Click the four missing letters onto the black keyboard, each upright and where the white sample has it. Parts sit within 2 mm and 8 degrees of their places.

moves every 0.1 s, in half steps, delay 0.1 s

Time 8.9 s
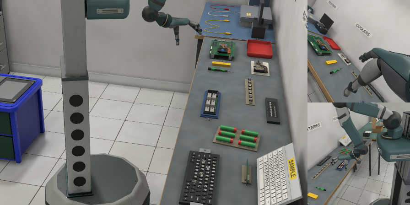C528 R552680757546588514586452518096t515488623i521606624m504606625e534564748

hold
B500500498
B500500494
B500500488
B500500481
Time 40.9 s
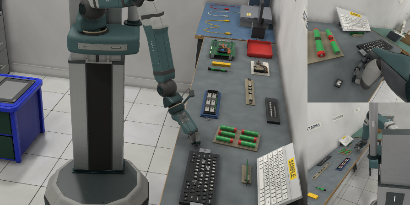C528 R554731604533594511531500405003t518533606i519558608m506544565e499604652

R498502501t500502499i500497499
Rt500501500i500499500
Rt500499500i500501500
Rt500496500i500503500
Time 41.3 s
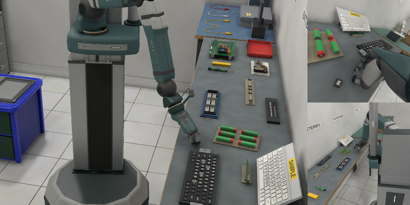C528 R554731604533594511531500405004t518533607i519559608m506544565e498604652

Rt500495500i500506500
Rt499492501i499509500m500499504
Rt499492501m500500506
Rm500500506
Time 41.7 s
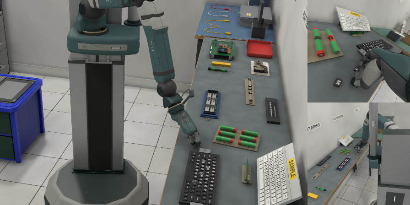C528 R554731604533594511531500405017t518524607i518568608m506544569e498604652

Rt499496500m500500505
Rm500499504
hold
Rt499500500m500500501
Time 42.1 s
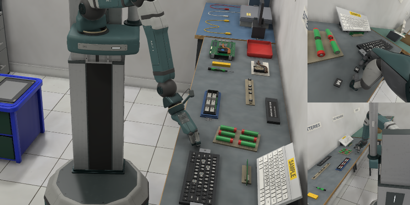C528 R554731604533594511531500405019t517522607i518568608m506543574e498604652

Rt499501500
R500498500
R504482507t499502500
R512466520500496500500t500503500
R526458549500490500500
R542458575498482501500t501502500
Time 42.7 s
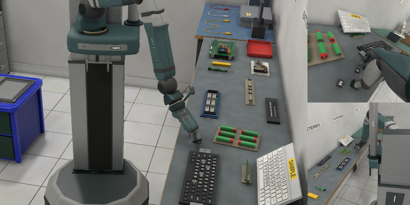C528 R556727607533594512533500406016t516524607i518568608m506543574e499598656

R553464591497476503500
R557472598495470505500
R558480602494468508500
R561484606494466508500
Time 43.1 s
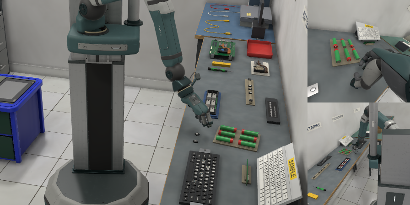C528 R566720627527595515551499414015t517526607i518568608m506543574e504591667

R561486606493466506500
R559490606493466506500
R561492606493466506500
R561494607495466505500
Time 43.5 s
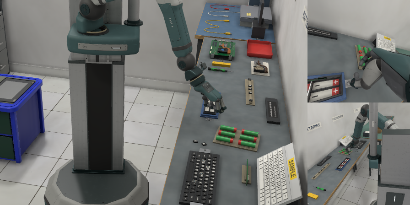C528 R579717649518597516572498430015t517526607i518568608m506543574e510590679

R559496608495468505500
R559498608493468504500
R559498608493466504500
R559500608493468504500
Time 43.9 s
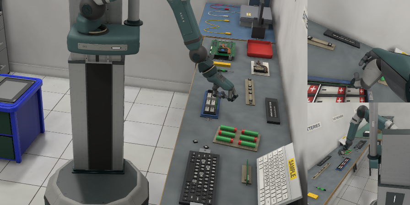C528 R592716672510598514587498451015t517526607i518568608m506543574e515591690

R559500606492468502500
R557500609492468502500
R557502609492470502500
R557504607492470502500
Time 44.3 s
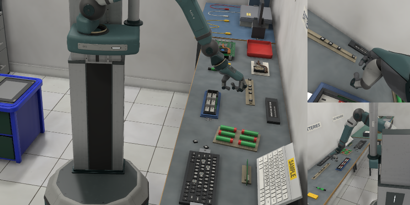C528 R604717694504599510596498473015t517526607i518568608m506543574e520596702

R557506607492470502500
R557506607492470502500
R555508607492472500500
R555510607494474500500
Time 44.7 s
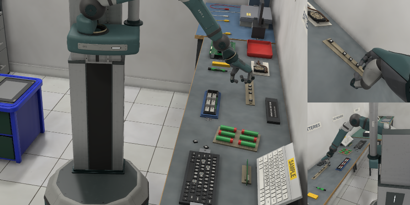C528 R617718717500600504600500496015t517526607i518568608m506543574e525606713

R554514605496478499500
R553516599498482499500
R541518578500488500500
R528520555500492500500
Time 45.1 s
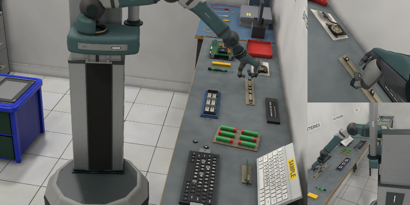C528 R629721738499600500599501512015t517526607i518568608m506543574e528622722

R514512529
hold
hold
R498500501
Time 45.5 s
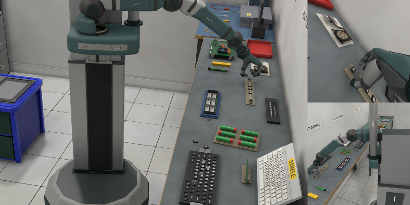C528 R631723744499600500599501515015t517526607i518568608m506543574e528627723

hold
R500500500
hold
hold
R503510503501500496500
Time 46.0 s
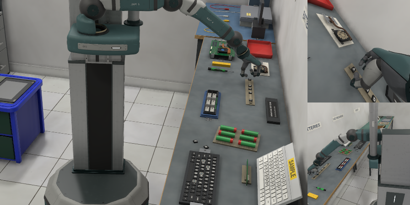C528 R631724744499600501599500515015t517526607i518568608m506543574e528627723

R505522509
R502522508501500496500
R501518502
R500508500
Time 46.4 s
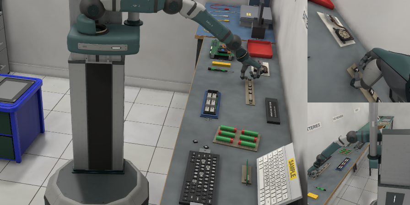C528 R632728745503600501599497515015t517526607i518568608m506543574e528630724

hold
hold
Rt500504500i500495500
hold
R500500500i500495500
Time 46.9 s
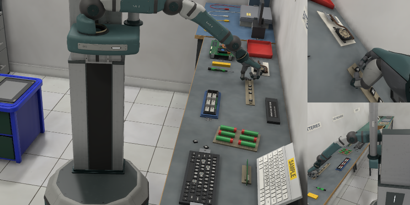C528 R632728745503600501599497515011t517528607i517565608m506543574e528631724

Rt501502500i501495500
Rt501502500i501495500
Rt500502500i500495500
Rt500503500i501495500
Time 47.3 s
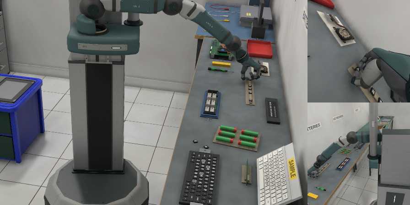C528 R632728745503600501599497515005t518531607i518559608m506543574e528631724

Rt500500499i500499500
Rt500501498i500498498m500500499
Rt500503498i500497498m500500497
hold
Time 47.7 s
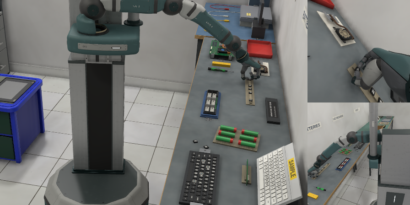C528 R632728745503600501599497515004t518531606i518558607m507544573e528631724

Rm500500497
Ri501496499m500500497
Rm500500497
Rm500500497
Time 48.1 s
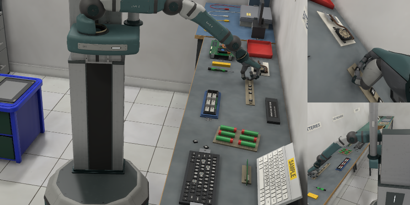C528 R632728745503600501599497515004t518532607i519558608m507544569e528631724

R500498500
R497490497m500500497
R493478490
R482464472499504498500
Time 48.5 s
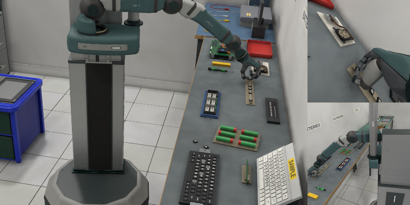C528 R631725743503600501599497514003t518533606i519558609m507544565e528627724

R467458449500506500500
R453460428498506499500t500503499i500495497m500501499
R444468412494506500500
R438476405491502498500
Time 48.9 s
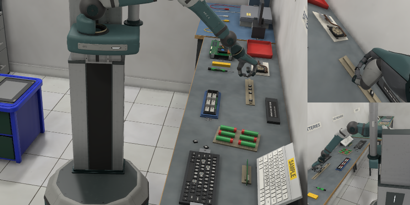C528 R622718729504600499599496510002t518534606i518558608m507544564e525609717

R438482403489500497500
R439486401487500497500
R438490399487500499500
R437494399485502500500
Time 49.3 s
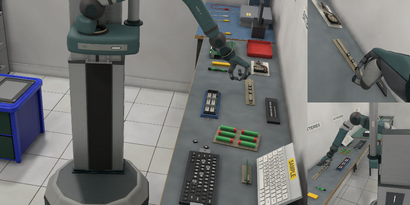C528 R609715708507599490599494510003t518534606i518558608m507545564e520596708

R437494399485502500500
R438496399485502500500
R438498399485504500500
R436500397486504502500
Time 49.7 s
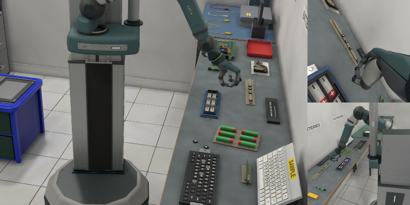C528 R595714687507598480599494509003t518534606i518558608m507545564e516589699

R437498399486506502500
R437500399486506502500
R437502399486506502500
R437504399486506502500
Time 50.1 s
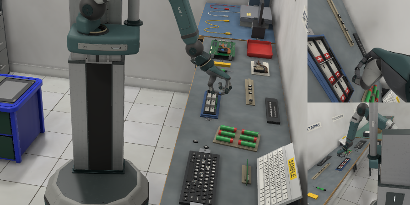C528 R581714665505595470600496505003t518534606i518558608m507545564e511585689

R438502397486508502500
R436502397487508504500
R437504399487508504500
R437504399487510504500
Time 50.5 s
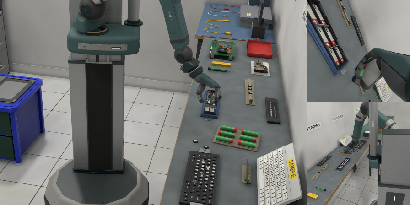C528 R566714641501591459600499499003t518534606i518558608m507545564e506585678

R437506399491512505500
R440506403494516502500
R445506414498518501500
R465504448500512500500
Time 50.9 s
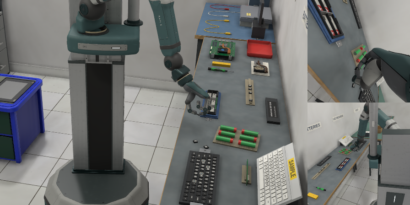C528 R554715623495590456599500488003t518534606i518558608m507545564e500586668

R486500481t500501500i501494496
hold
hold
B501500500
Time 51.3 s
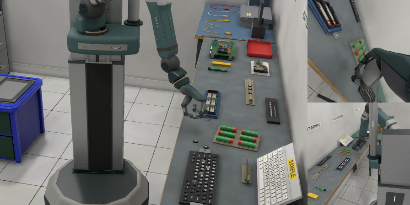C528 R553715621494590456599500486003t518533606i518558608m507545564e499586667

B507500500
B519500501
B533500503
B545500504
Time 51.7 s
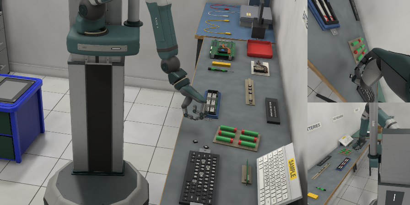C528 R553715614494589456599500487003t518533606i518558608m507545564e500586659

B554500505
B559500506
B560500506
B559500505
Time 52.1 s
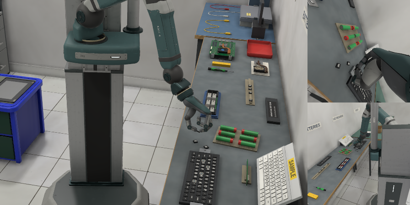C528 R556716590495590456599500488003t518533606i518558608m507545564e502586635

B553500505
B545500504
B535500503
B521500502
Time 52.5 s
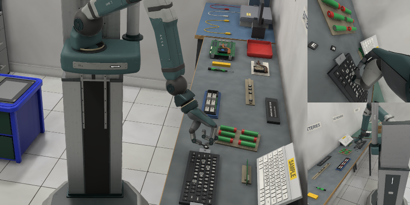C528 R558716571495590456599500489003t518533606i518558608m507545564e503586615

B508500501
hold
hold
R499500498500500500500
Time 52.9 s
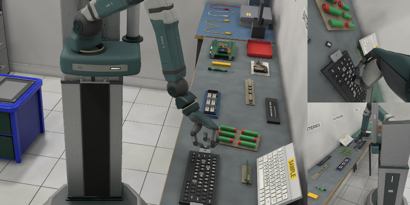C528 R559715570495590456599500489003t518533606i518558608m507545564e504586613

hold
hold
R500502500
R500518500
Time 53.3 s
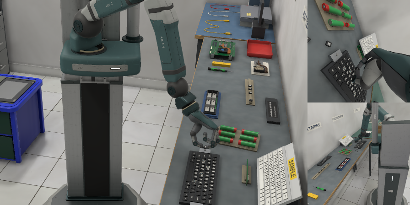C528 R558716570495590456599500489003t518533606i518558608m507545564e504586613

R501534502
R501544502
R501546502
R501536502
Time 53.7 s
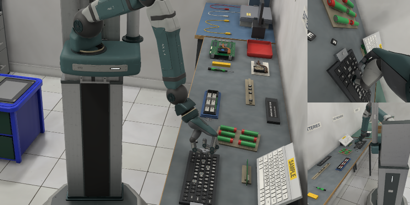C528 R558726570495590456599500489003t518533606i518558608m507545564e507593611

R501522502500500500500
R501510502
hold
hold
